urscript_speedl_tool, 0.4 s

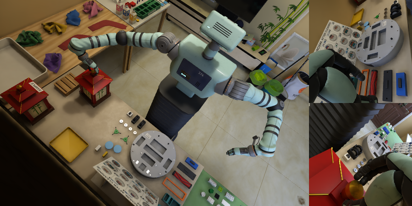R -193 1027 792, 0 100 0, 87 -1 -49, 35, tips 13 15 104, 20 63 105, 5 63 105. L 698 985 282, -1 100 1, 100 1 4, 18, tips 13 -18 104, 13 -60 106, 5 -37 63. Base. Camera 1320, 19 85 50, 98 -22 0

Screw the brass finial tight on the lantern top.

speedl(in_tool([0.003, 0.000, -0.001, 0.00, 0.00, 0.00]), a=5) # right
rq_move(164) # right
set_thumb([0.000, 0.013, 0.000]) # right
set_index([0.000, -0.013, 0.000]) # right
set_middle([0.000, -0.013, 0.000]) # right
speedl(in_tool([0.002, 0.001, -0.001, 0.00, 0.00, 0.00]), a=5) # left
rq_move(198) # left
set_thumb([0.000, 0.000, 0.000]) # left
set_index([0.000, 0.000, 0.000]) # left
set_middle([0.000, 0.000, 0.000]) # left
set_base([0.000, 0.000, 0.000])
